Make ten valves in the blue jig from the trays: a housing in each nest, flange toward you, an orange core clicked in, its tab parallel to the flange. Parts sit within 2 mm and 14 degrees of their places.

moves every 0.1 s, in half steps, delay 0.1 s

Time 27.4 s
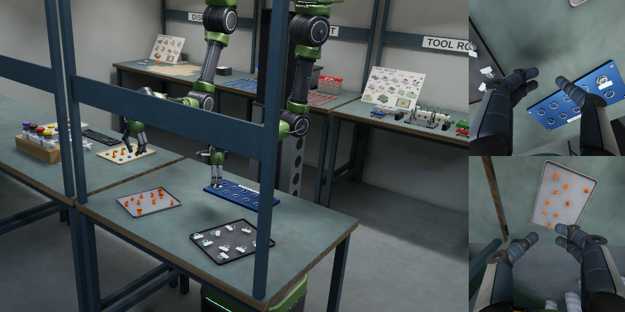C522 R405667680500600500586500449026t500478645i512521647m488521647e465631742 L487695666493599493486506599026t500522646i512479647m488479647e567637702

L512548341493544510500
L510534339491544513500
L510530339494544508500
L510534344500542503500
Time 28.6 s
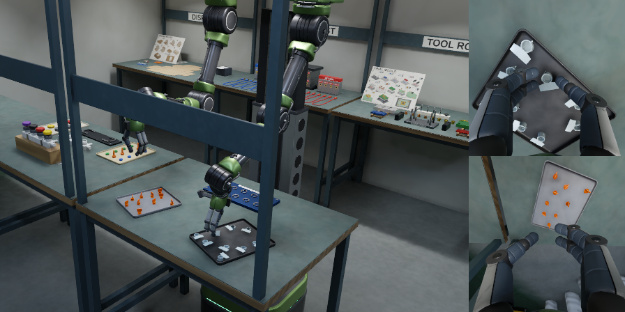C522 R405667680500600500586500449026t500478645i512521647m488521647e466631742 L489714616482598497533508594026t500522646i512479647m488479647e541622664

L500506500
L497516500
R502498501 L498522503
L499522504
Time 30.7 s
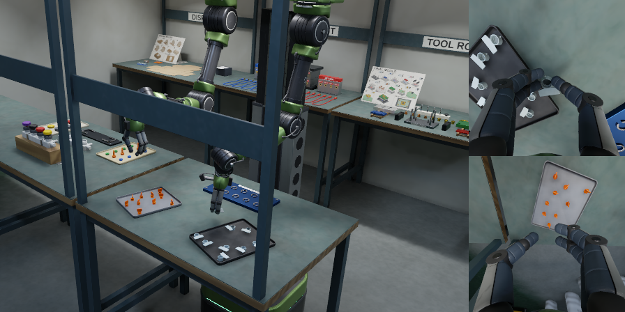C522 R405667680500600500586500449026t500478645i512521647m488521647e466631742 L491707644487598484505517598013t500515645i512487646m488485647e560636693

L515498677489448495500
L515500677491450496500
L514506675491450496500
L515514669492450494500
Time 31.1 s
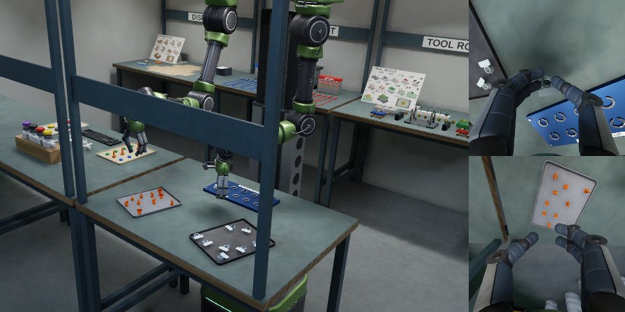C522 R405667680500600500586500449026t500478645i512521647m488521647e465631742 L493707669495597475480524595012t500515645i512488646m488485647e577638708

L513522643492458494500
L510526609495466496500
L505522565497480498500
hold
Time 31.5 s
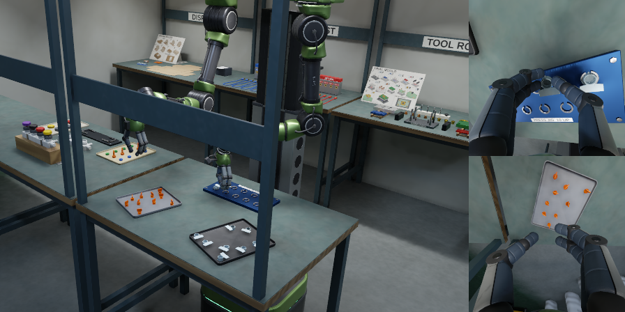C522 R405667680500600500586500449026t500478645i512521647m488521647e465631742 L496710697507595469455531584012t500515645i512488646m488485647e584637707

L502504511
hold
hold
hold
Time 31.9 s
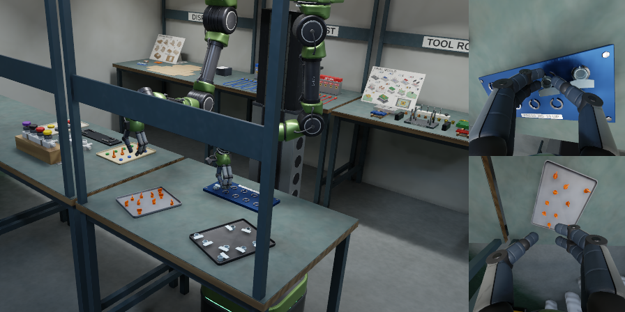C522 R405667680500600500586500449026t500478645i512521647m488521647e465631742 L496711701509595469452531582012t500515645i512488646m488485647e584637706

L502512501504496495500
L504522501507492493500
L502524501
L502516501
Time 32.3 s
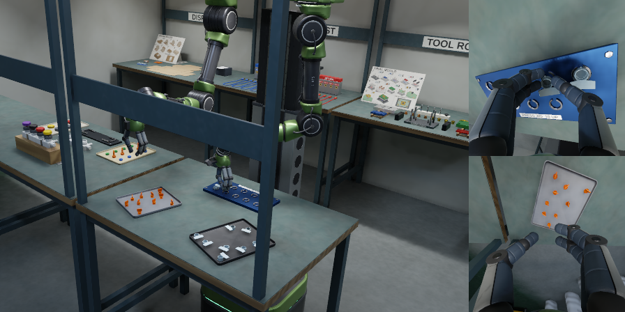C522 R405667680500600500586500449026t500478645i512521647m488521647e465631742 L496713701511595471451531581012t500515645i512488646m488485647e583637706

L500508500509498509500
L506504499517498517500t500498500m500506498
L510504497524498528500
L511502495525500530500
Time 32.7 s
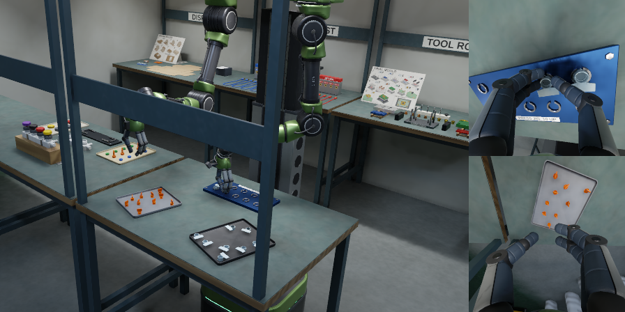C522 R405667680500600500586500449026t500478645i512521647m488521647e465631742 L496715701508597478448523582012t500515645i512488646m488484647e584637707

L508502496520500524500
hold
hold
hold
